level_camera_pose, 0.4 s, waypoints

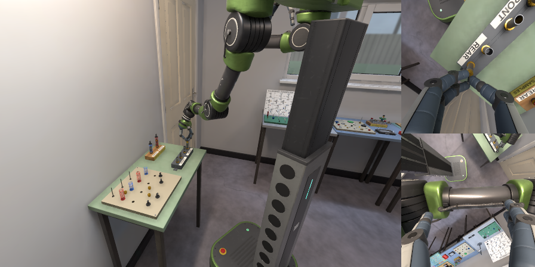R 400 -105 1111, 0 100 0, -63 0 78, 126, tips 0 -75 146, 12 74 147, -12 74 147. L -85 605 1175, 10 99 4, -94 11 -32, 0, tips 0 9 145, 12 -7 145, -12 -3 145. Base. Camera 1537, 1 43 90, 100 -2 0
R600474528500600500437500578126t500500500i500500500m500500500 L479651544510599504406511468000t500500500i500500500m500500500 B500500500

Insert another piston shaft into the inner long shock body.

L479651544510599504406511468012t500507500i500493501m500490501
